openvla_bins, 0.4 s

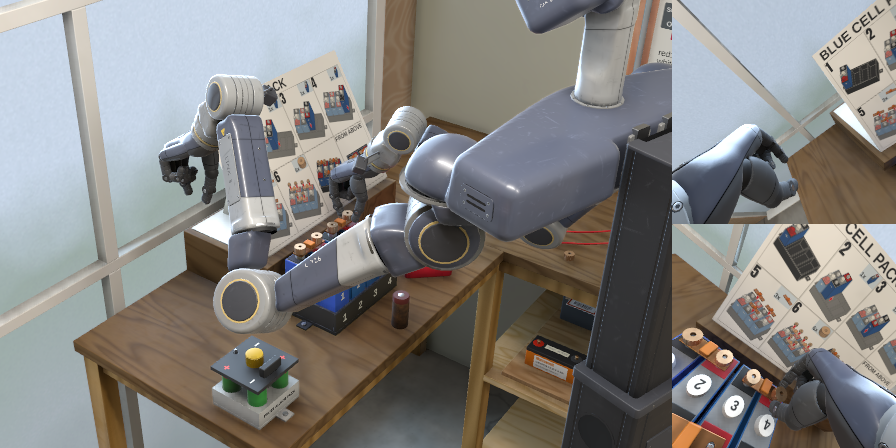R 23 -23 1835, -1 85 52, -80 -32 50, 11, tips 17 28 125, 15 63 126, 7 45 69, -10 42 61, -21 41 56. L -231 -54 1542, -1 85 52, 78 34 -52, 14, tips 15 -26 125, 15 -67 125, 6 -44 74, -10 -40 66, -22 -39 59. Base. Camera 1085, 1 -85 -52

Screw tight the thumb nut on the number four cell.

128 128 128 128 128 128 17 115 133 128 140 123 128 128 128 128 128 128 128 128 128 128 128 128 128 128 128 128 36 128 128 128 128 128 128 128 128 128 128 128 128 128 128 128 128 128 128
